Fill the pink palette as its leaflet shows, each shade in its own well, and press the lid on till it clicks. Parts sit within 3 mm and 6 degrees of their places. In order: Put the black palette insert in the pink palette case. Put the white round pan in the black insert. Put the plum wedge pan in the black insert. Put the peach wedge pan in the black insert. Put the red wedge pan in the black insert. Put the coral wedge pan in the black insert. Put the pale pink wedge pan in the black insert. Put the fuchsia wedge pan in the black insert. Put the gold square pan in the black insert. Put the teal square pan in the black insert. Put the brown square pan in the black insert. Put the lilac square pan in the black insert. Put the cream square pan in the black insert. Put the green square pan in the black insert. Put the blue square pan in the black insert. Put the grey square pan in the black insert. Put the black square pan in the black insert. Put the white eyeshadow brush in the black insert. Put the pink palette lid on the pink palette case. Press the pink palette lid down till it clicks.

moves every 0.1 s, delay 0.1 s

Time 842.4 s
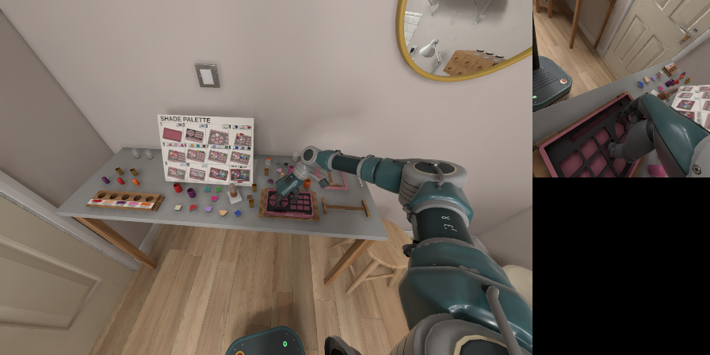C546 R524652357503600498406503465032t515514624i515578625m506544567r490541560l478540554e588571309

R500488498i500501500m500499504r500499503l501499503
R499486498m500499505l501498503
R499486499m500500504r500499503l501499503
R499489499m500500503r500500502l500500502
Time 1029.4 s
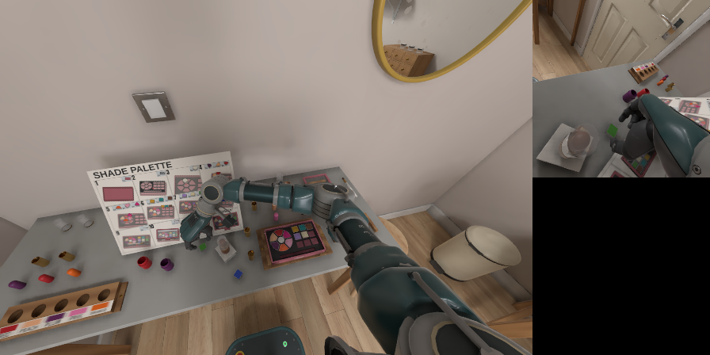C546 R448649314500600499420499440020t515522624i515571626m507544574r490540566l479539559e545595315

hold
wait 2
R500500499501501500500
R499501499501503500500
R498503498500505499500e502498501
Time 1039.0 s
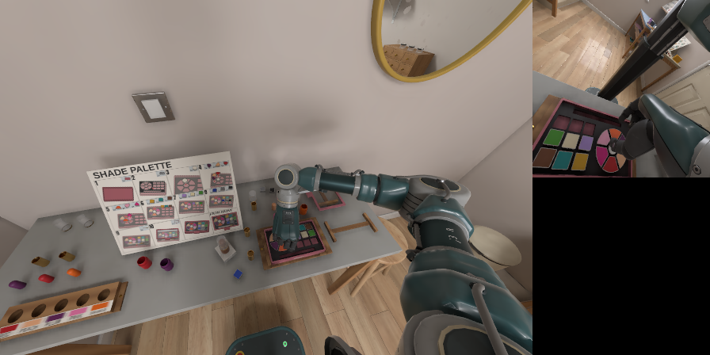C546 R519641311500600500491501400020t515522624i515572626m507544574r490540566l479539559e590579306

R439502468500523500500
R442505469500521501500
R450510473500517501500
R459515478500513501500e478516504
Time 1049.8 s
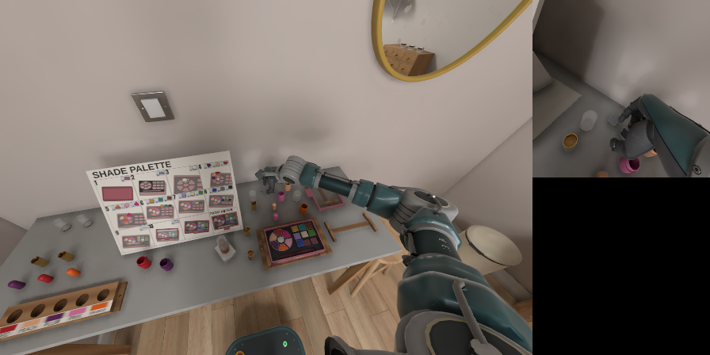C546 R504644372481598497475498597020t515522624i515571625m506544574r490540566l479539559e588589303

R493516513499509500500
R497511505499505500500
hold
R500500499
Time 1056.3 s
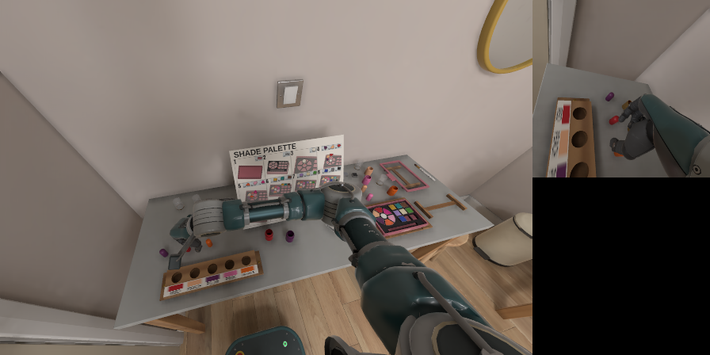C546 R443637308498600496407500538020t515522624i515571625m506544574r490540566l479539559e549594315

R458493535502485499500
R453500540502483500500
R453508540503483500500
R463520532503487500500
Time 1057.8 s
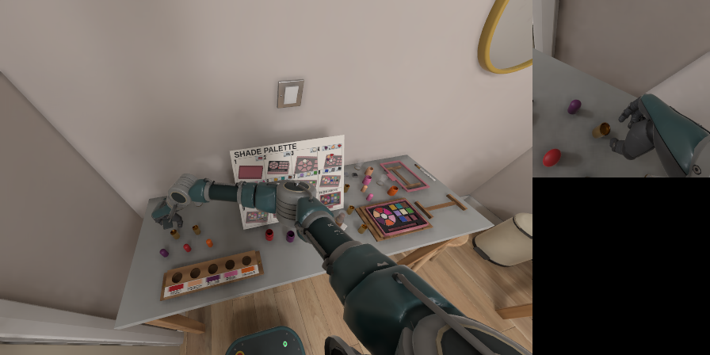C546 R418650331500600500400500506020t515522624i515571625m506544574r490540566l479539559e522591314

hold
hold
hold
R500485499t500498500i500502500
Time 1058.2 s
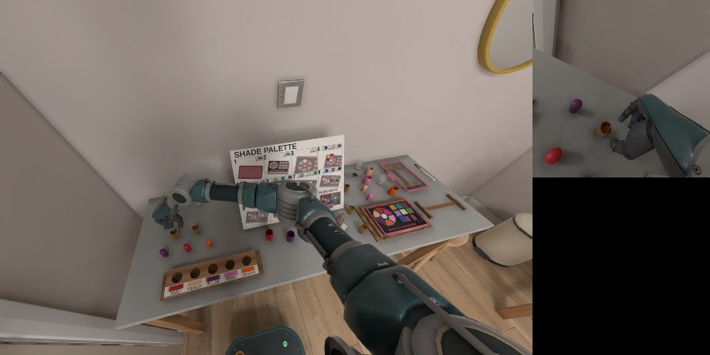C546 R418650331500600500400500506020t515522624i515571625m506544574r490540566l479539559e522591314

R503470497t500492500i500508500e505484509
R514459490t500487500i500513500e519480513
R529461480500500498500t500483500i500517500e531482513
R544470470500499497500t500482500i500517500e542487511
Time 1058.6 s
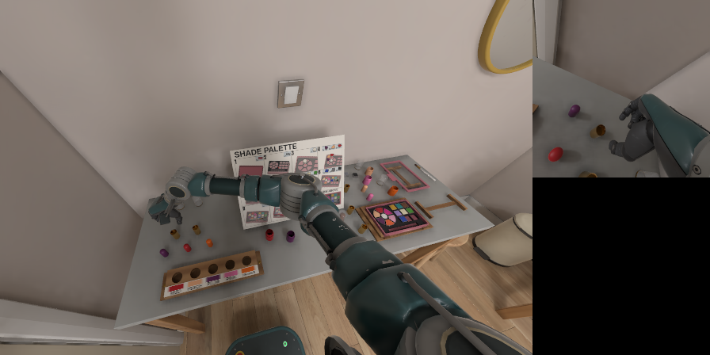C546 R422638329500600501400500506034t515513624i515581626m506544574r490540566l479539559e530585318

R553482464500499496500t501484501i500516500
R558493461499500495500t500485499i500511500
R558498461499500495500i500508499
R556502461499499495500t500495499i500504499
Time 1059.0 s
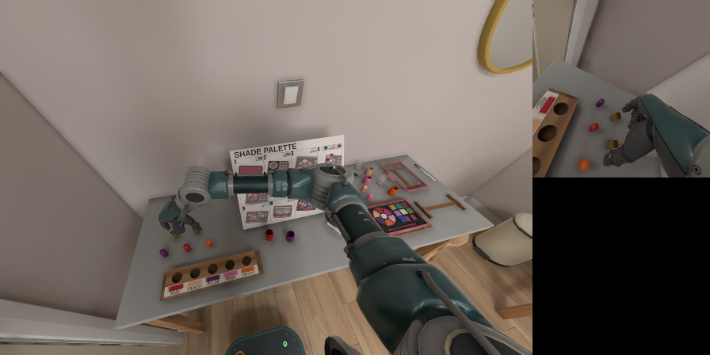C546 R440631317504600501400504506062t515495625i515600626m506544574r490540566l479539559e544583320

R553504463499499495500
R546506468499500495500
R539508473499500496500e531499493
R528511479
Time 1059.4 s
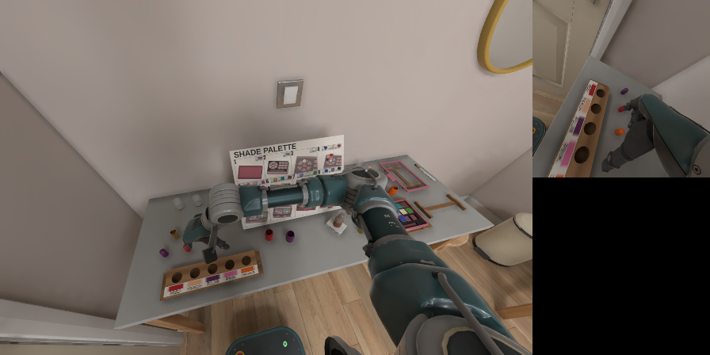C546 R463632301510599500401510506069t515490624i515603624m506544574r490540566l479539559e564583317

R518512486
R509508492
hold
R500500499500500499500
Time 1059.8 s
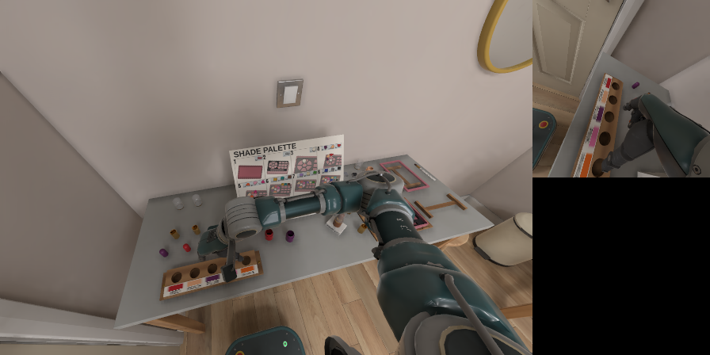C546 R470636297511599500401511505069t515490624i515603624m506544574r490540566l479539559e569584315

hold
R499500499
hold
R499500499
hold
R498500499
hold
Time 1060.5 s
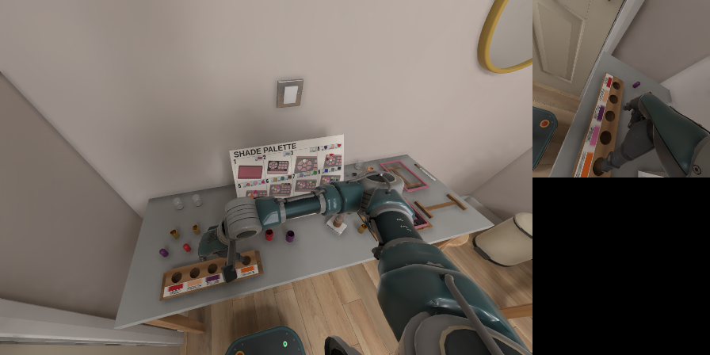C546 R470636297512599499401512505069t515490624i515603624m506544574r490540566l479539559e569584315

hold
hold
B500498500
B500495500
B500490500
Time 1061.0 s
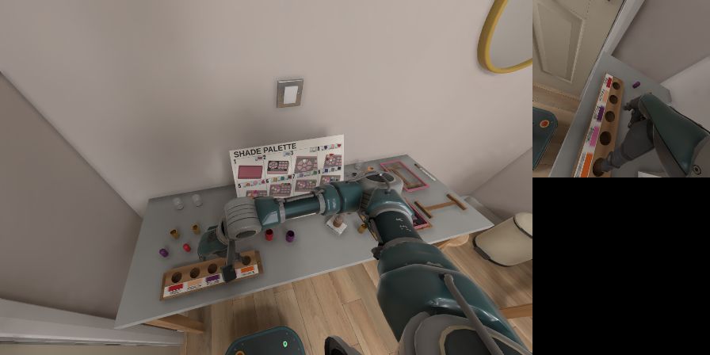C546 R470636297512599499401512505069t515490624i515603624m506544574r490540566l479539559e569584315

B500485500
B500480500
B500475500
B500469500
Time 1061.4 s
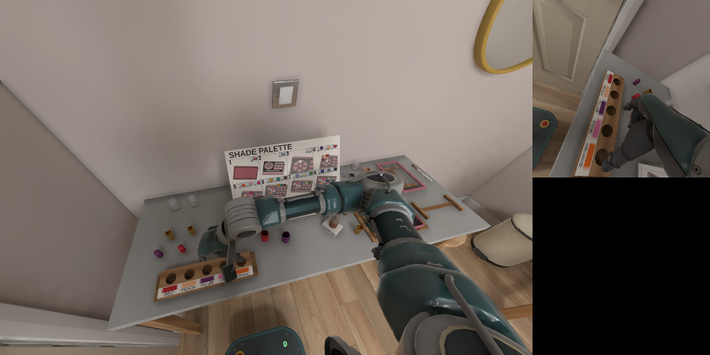C546 R470636297512599499401512505069t515490624i515603624m506544574r490540566l479539559e570584315

B500465500
B500461500
B500457500
R499500499 B500453500
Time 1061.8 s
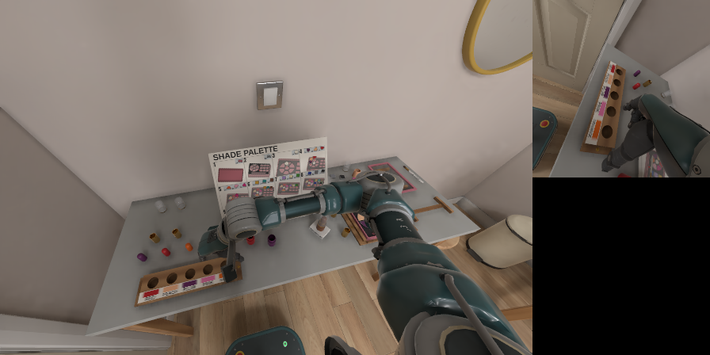C546 R470636297512599499401512505069t515490624i515603624m506544574r490540566l479539559e569584315

B499449500
B499447500
B500444500
B500442500
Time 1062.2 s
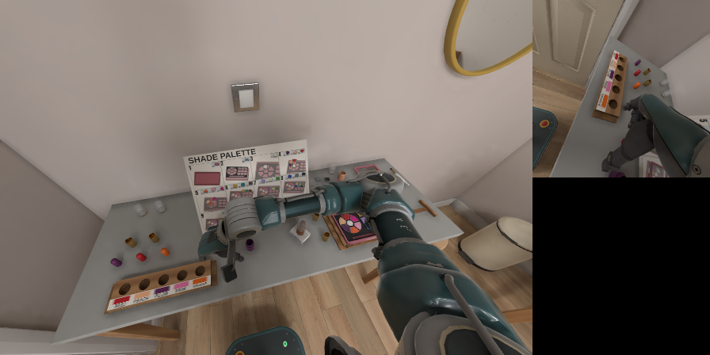C546 R470636297512599499401512505069t515490624i515603624m506544574r490540566l479539559e569584315

B500439500
B500438500
B500437500
B500437500
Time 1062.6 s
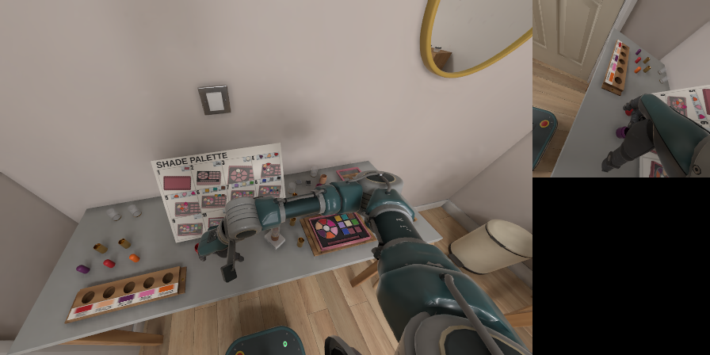C546 R470636297512599499401512505069t515490624i515603624m506544574r490540566l479539559e569584315

B500436500
B500436500
B499437500
B499439501
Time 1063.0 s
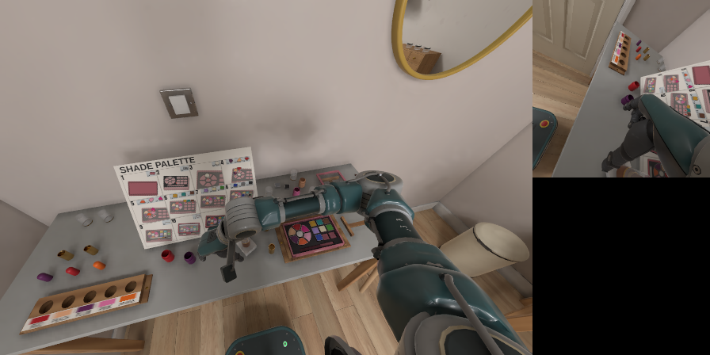C546 R470636297512599499401512505069t515490624i515603624m506544574r490540566l479539559e569584315

B500440500
B500442500
B500444500
B500448501
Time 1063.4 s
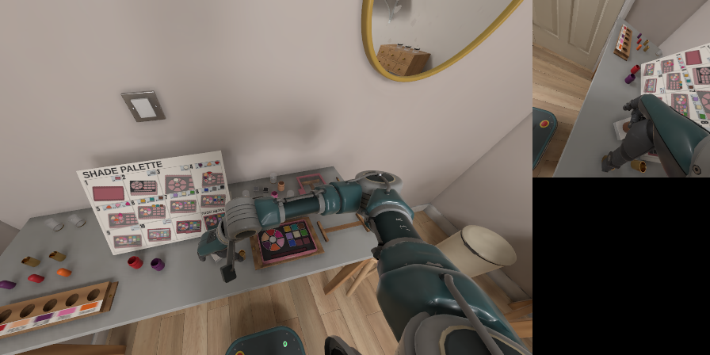C546 R470636297512599499401512505069t515490624i515603624m506544574r490540566l479539559e568584315

B500451500
B500454500
B500458500
B500462500
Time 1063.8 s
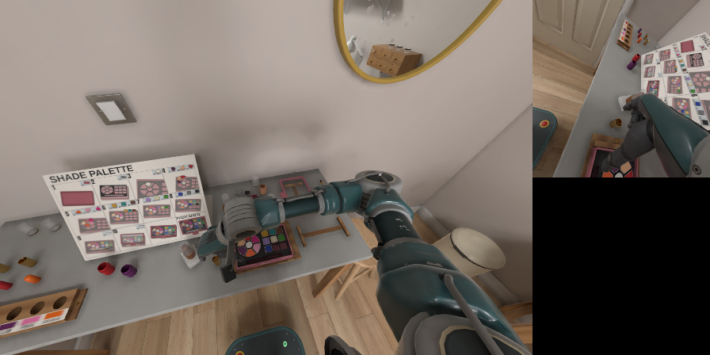C546 R470636297512599499401512505069t515490624i515603624m506544574r490540566l479539559e570584316

B499467500
B499471500
B500476500
B500481500
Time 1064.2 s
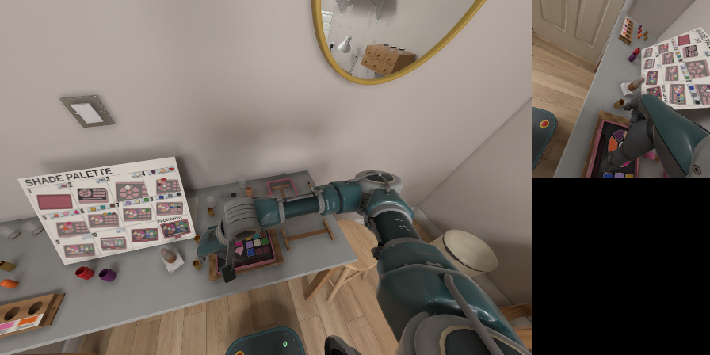C546 R470636297512599499401512505069t515490624i515603624m506544574r490540566l479539559e568584315

B500486500
B500492500
hold
hold
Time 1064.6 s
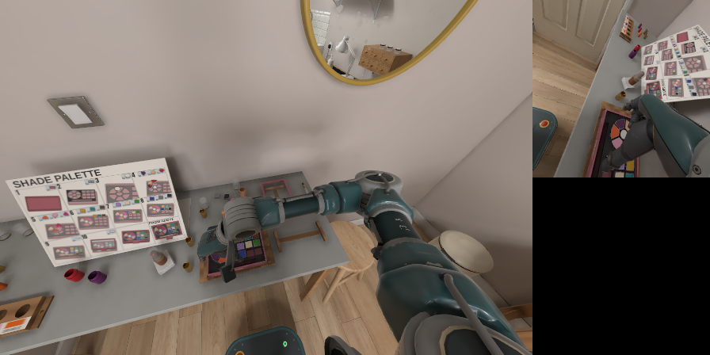C546 R470636297512599499401512505069t515490624i515603624m506544574r490540566l479539559e568584315

R500499500
R506493508
R513488518500500499500
R521487532500500498500
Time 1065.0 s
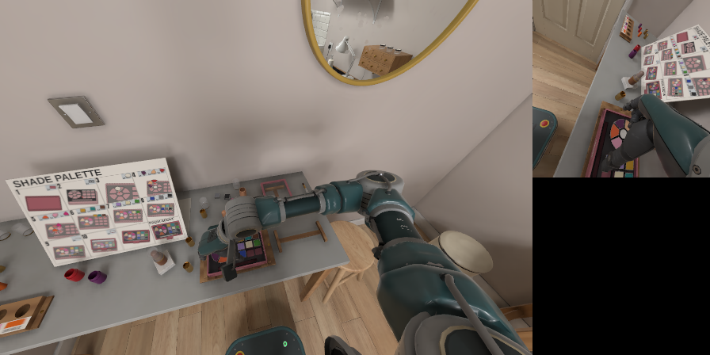C546 R471635298512599499401512505069t515490624i515603624m506544574r490540566l479539559e570584315

R527491541500500497500
R532495549500500497500
R534498552500500496500
R534499554500500496500
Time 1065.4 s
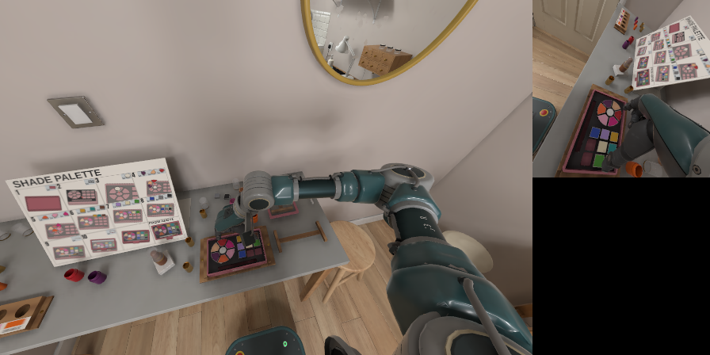C546 R482631314516599499401516505069t515490624i515603624m506544574r490540566l479539559e580577313

R534502553500500495500
R533507550501500496500
R530511546501500496500
R524517537e502499499
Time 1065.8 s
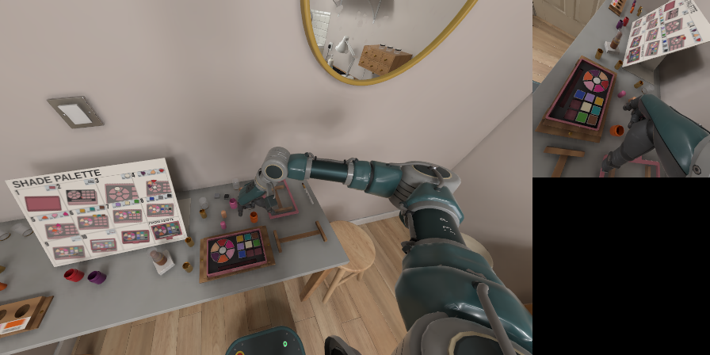C546 R498633338522598499403522505069t515490624i515603624m506544574r490540566l479539559e587573309

R517521528500500498500e499503500
R510522516
R505520507
R501513501
